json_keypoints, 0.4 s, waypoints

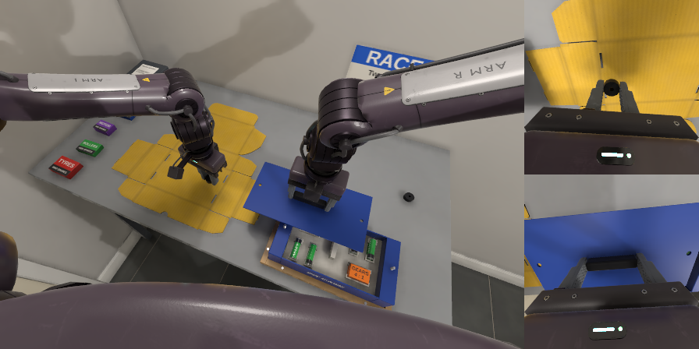R 401 -70 124, 0 0 -100, -26 -96 0, 80. L 466 200 65, 0 0 -100, 41 91 0, 25. Base. Head 7 57. Camera 129 12 639, 54 6 -84, 12 -99 0
{"right": {"points": [400.8, -70.2, 243.9, 413.7, -22.0, 123.9, 387.6, -118.1, 123.8]}, "left": {"points": [465.6, 200.1, 184.7, 475.2, 220.5, 64.7, 456.6, 179.5, 64.7]}, "base": [0.0, 0.0, 0.000], "head": [0.121, 0.994]}

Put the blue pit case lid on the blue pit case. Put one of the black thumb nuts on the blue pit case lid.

{"right": {"points": [401.1, -71.6, 244.0, 412.7, -28.0, 124.1, 389.2, -114.5, 123.9]}, "left": {"points": [465.8, 198.9, 184.5, 470.5, 208.7, 64.6, 461.7, 189.2, 64.5]}, "base": [-81.4, -54.7, 0.001]}
